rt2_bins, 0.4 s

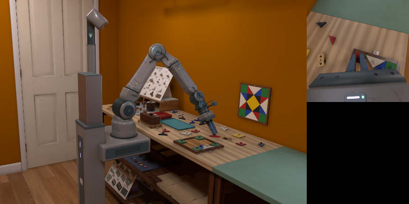R 475 -327 89, 21 -52 -83, -93 -38 0, 11. Base. Camera -696 -1499 604, 53 82 -21, 85 -53 2

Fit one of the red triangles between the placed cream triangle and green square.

0 104 131 104 127 127 121 255 128 128 128
